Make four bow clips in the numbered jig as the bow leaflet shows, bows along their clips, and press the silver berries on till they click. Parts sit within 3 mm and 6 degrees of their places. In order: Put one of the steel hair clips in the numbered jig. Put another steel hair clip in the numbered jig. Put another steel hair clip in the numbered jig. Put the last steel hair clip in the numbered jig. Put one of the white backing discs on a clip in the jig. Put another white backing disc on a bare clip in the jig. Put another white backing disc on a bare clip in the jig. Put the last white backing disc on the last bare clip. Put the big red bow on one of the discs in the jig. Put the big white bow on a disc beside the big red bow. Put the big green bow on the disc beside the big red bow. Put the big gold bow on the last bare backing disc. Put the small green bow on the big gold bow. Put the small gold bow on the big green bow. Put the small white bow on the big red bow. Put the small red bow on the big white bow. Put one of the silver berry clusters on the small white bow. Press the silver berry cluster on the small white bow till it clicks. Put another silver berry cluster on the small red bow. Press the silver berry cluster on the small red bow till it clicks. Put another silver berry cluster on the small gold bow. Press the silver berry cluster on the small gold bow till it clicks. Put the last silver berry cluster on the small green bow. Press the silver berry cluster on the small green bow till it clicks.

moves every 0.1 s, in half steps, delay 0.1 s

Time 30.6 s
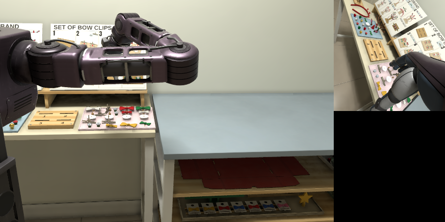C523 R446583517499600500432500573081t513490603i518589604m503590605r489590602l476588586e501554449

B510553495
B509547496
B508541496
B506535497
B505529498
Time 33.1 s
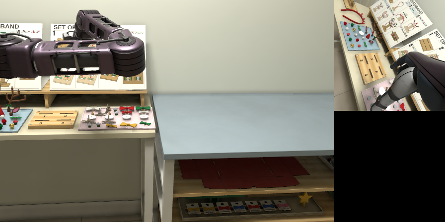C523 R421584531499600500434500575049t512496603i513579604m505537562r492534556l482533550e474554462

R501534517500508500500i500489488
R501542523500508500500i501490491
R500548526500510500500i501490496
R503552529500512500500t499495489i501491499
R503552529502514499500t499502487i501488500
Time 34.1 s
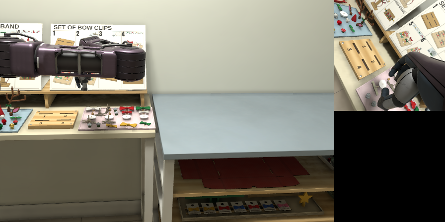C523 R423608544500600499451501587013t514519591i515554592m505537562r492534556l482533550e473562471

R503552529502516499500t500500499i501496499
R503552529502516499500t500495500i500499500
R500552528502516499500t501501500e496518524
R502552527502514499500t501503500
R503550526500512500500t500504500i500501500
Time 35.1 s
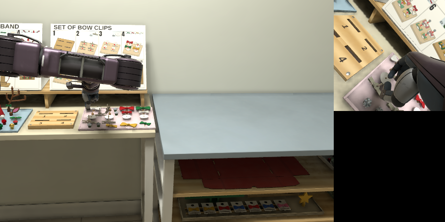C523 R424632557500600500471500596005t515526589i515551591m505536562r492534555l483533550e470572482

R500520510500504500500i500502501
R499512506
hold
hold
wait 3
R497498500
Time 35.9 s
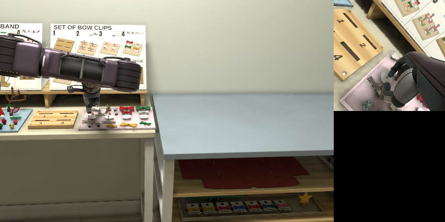C523 R425635558500600500473500596006t515526591i515553592m505537562r492534556l482533550e469574483

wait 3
R499514498
R501528494502502499500
R501534494
R499528498
R497520500
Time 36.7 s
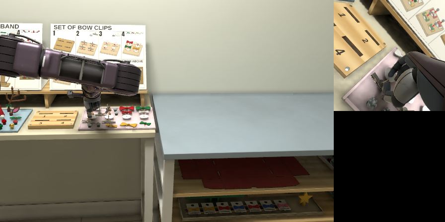C523 R425640558500600500473500596006t515526591i515553592m505537562r492534556l482533550e469577483

R497514500
R499508498
hold
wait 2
Rt500505500i500494500
R498498501
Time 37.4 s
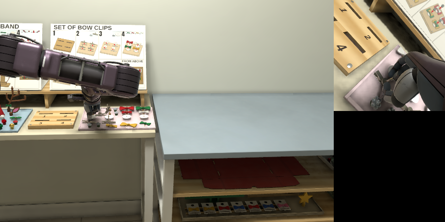C523 R425642557500600500473500596006t515526591i515553592m505537562r492534556l482533550e468578483

Ri501494500
Rt500503500i501494499
Ri501495499
Rt500498499i500499499
Rt500499499i500499499m500500499r500500499l500500499
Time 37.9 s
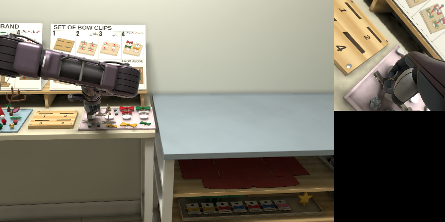C523 R425642558500600500473500596000t515531591i516545592m505536562r492534556l482533550e468578483

Rt500501499i500498499r500500498
R497492500m500500498l500500498
R497478500
R499466498
R500462500
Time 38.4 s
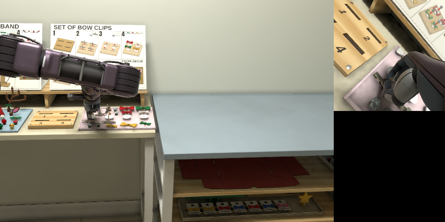C523 R425640558500600500473500596000t514530590i516544592m505536560r492534554l482533548e469576483

R497468500
Re504484502
hold
hold
hold
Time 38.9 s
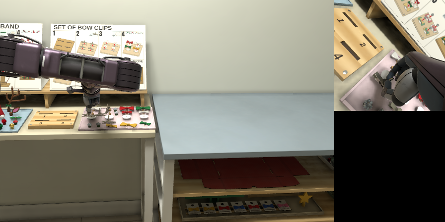C523 R425635558500600500473500596000t514530590i516544592m505536560r492534554l482533548e470574483

R475498508
R450500515499498498500
R421500526497496497500
R405502532498496494500
R394502535498496494500
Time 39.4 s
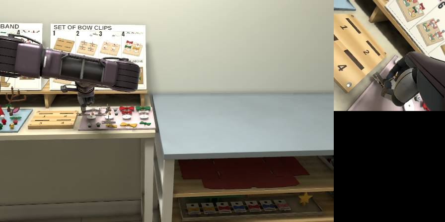C523 R414635561502600499472501596000t514530590i516544592m505536560r492534554l482533548e465578494

R391502535499494496500
R390500536499494496500e436520589
R391500535499494496500e431516586
R400500533499496496500e430512576
R415502526499496496500
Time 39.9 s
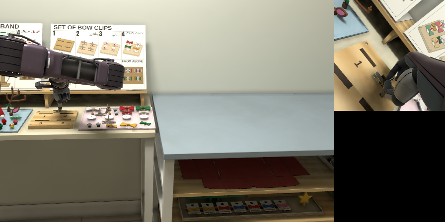C523 R388636570506600498468504595000t514530590i516544592m505536560r492534554l482533548e449583515

R436504519
R456508513
R478506505
hold
R497498500
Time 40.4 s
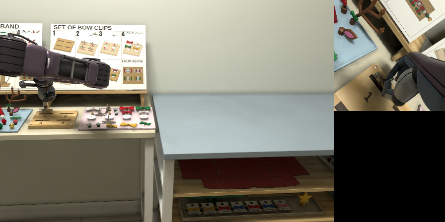C523 R376637573507600497467505594000t514530590i516544592m505536560r492534554l482533548e441585521

hold
hold
hold
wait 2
R500506497503486500500
R499512496504476502500
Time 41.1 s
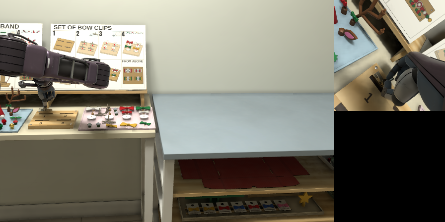C523 R376637574507600498464504593000t514530590i516544592m505536560r492534554l482533548e441585521

R499514496501480502500
R499512498
R497508500500498500500
R496504501
R496502501
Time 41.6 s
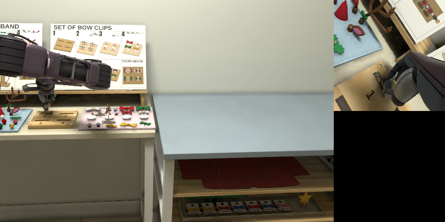C523 R376640573506600500456503590000t514530590i516544592m505536560r492534554l482533548e442586519

R496502498
R496502498
hold
hold
hold
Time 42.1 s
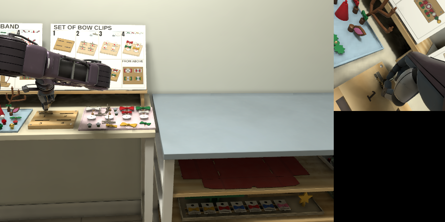C523 R376640573506600500456503590000t514530590i516544592m505536560r492534554l482533548e442586520

R499502498499500506500
R502504499497500513500
R504506499497500515500
R503504500500500513500
R502502499501500507500
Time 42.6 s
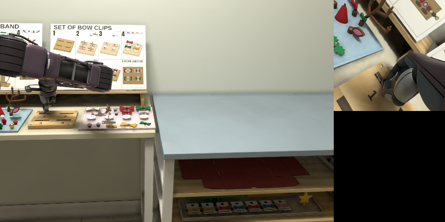C523 R377641573498600499455500590000t514530590i516544592m505536560r492534554l482533548e444587517

hold
hold
R497500500
hold
hold
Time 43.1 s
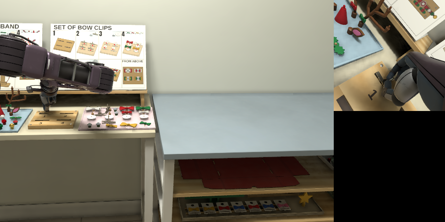C523 R377641573496600499455500589000t514530590i516544592m505536560r492534554l482533548e444587516

hold
R497500500
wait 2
Ri500499500
Rt501500500i500500501
Rt500498500i500502500
Rt500495500i500505499
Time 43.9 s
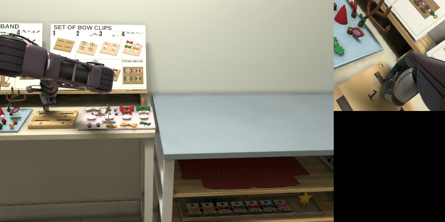C523 R377641573496600499455500589000t515530591i516544592m505536560r492534554l482533548e444588517

Rt500494500i499508499m500500501
Rt500498500r500500501l500500501
Rm500500502
Rl500500501
Rr500500501
hold
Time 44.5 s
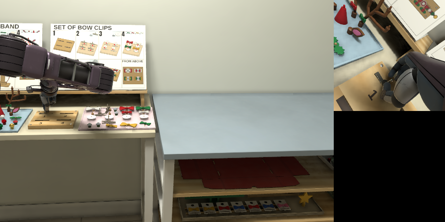C523 R377641573496600499455500589005t514526590i515552591m505536562r492534555l482533550e444588517

Rl501500501
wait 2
R512488495
R531478490500502500500
R563478485500506500500e547472466
R586486479500510500500
R600492477499512498500
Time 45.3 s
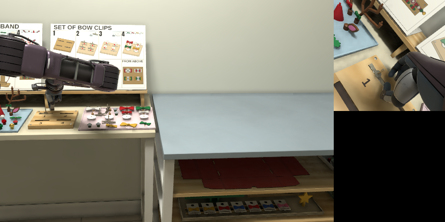C523 R388638571496600499459499591005t514526590i515552591m505536562r492534555l483533550e452583510

R602494476500512497500
R602494476500512497500
R603496475500514497500
R602494476500516497500
R602494476500516497500e535472435
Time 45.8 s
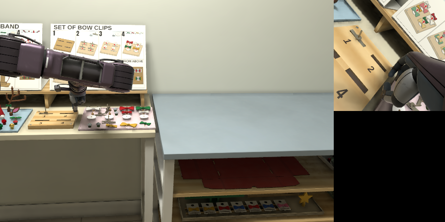C523 R414637565498600500470500595005t514526590i515552591m505536562r492534555l483533550e465578494

R605494476499514498500e532466438
R605496476499512498500
R595496477500510497500
R583494481500510497500
R565494485
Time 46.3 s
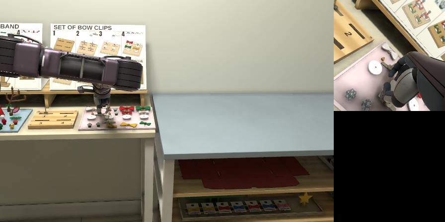C523 R438636560500600500479500598005t514526590i515552591m505536562r492534555l483533550e471572479

R546496490500504500500
R525500492
hold
hold
hold
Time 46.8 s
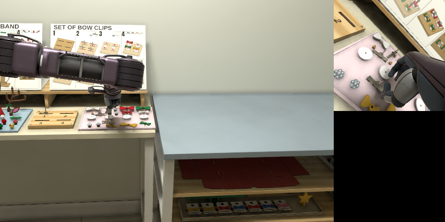C523 R445635558499600500481500598005t514526590i515552591m505536562r492534555l483533550e472570476

R497514500499502498500
R497526500
R497532500
R497526500502500499500
R497520500
R497514500
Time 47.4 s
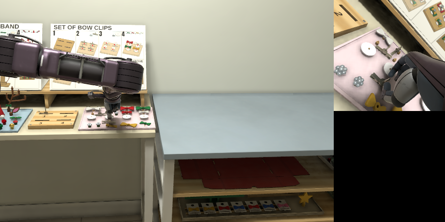C523 R445641558500600500482500598005t514526590i515552591m505536562r492534555l483533550e471573477

hold
hold
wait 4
R500498500
hold
hold
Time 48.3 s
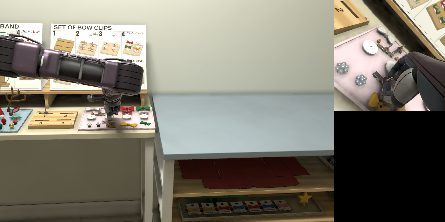C523 R445643558500600500482500598005t514526590i515552591m505536562r492534555l483533550e471574478

hold
Rt500504500i500495500
hold
Rt500504500i501495500
Rt500503500i501495500
Rt500503500i501495500
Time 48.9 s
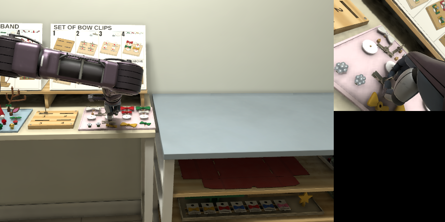C523 R445643558500600500482500598000t514531591i516547592m505536562r492534555l483533550e471574477

Rt500503500i500495500
Rt500500499i500499499
Rm500500499r500500499l500500499
R497492500
R497478500t500502499i500498499m500500498r500500498l500500498
